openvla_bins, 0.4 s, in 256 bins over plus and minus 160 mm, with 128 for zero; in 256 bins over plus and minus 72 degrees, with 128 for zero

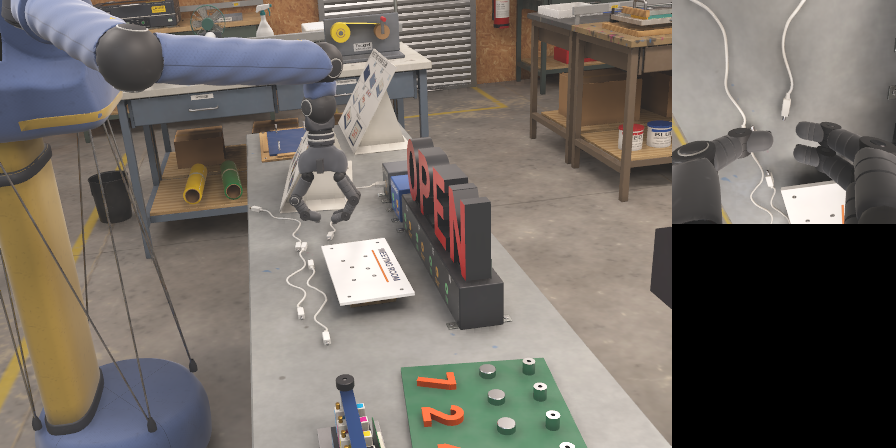R -21 -7 1693, 6 96 28, 99 -2 -13, 24, tips 0 -24 158, 15 23 160, -15 22 160. Base. Camera 673, -8 -93 -37

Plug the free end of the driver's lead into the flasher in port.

129 130 131 128 128 128 40 128 128 128 128 128 128 128 128 128 128 128 128
